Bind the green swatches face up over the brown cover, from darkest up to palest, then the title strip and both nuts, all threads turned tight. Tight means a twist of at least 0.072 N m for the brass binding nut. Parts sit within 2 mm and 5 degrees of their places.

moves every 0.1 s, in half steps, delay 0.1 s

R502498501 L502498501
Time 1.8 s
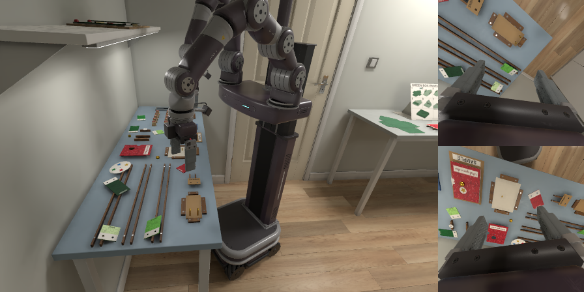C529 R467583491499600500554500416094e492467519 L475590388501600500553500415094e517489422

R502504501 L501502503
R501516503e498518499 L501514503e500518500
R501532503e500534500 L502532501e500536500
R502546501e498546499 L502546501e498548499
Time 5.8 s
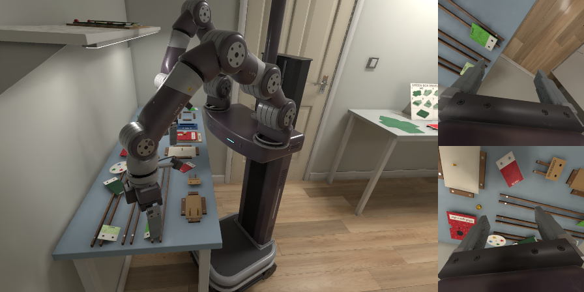C529 R450606452500600500552500414070e476490480 L459613349501600500553500415094e501511384

R447524478500534500500
R429532469500546500500
R414538464499554502500
R409542461501558503500
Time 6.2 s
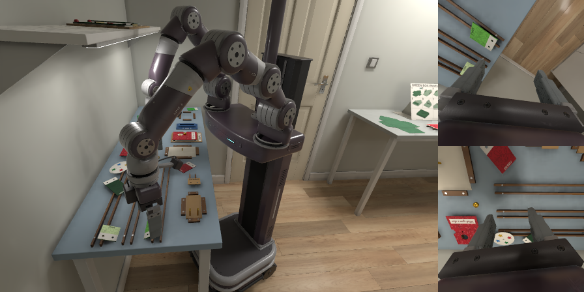C529 R438612446500600500527500404062e467496474 L459613349501600500553500415094e501511384

R405544459501560503500
R405544459499562502500
R404544460499562502500
R404542460499560502500
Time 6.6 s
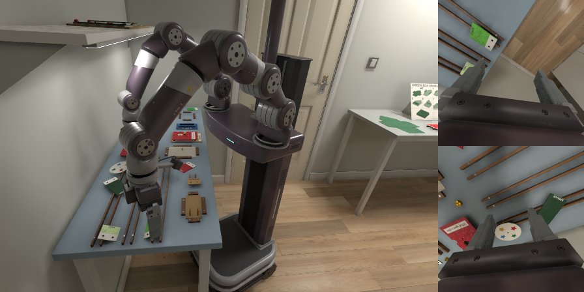C529 R418621437501600501484501401062e454509466 L459613349501600500553500415094e501511384

R410540462499558502500
R422534467499550502500
R434528473500542504500
R455520481500530504500
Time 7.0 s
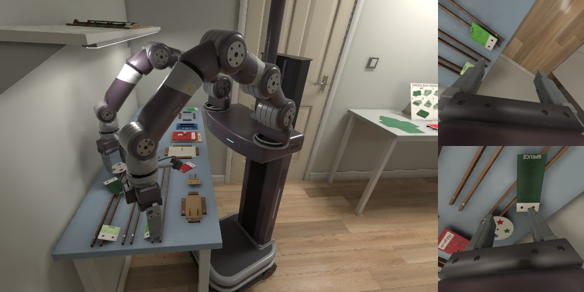C529 R400629429501600501448501415062e442525462 L459613349501600500553500415094e501511384

R474512488499518502500
R489504495499508502500
hold
hold
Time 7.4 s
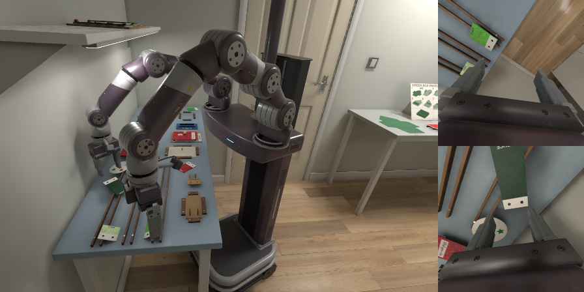C529 R395631427500600501438501422062e439532460 L459613349501600500553500415094e501511384

hold
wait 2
R501496503
hold
hold
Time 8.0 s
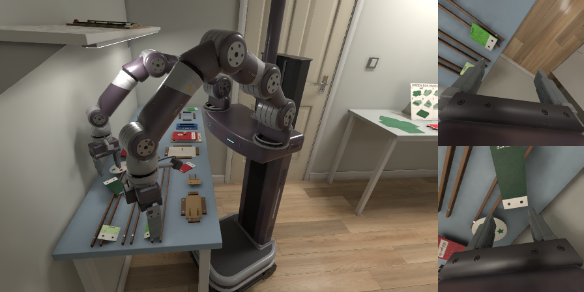C529 R395631427500600500438500422062e439532460 L459613349501600500553500415094e501511384

hold
R502508494
R500518488500502500500
R501526487
R500528488
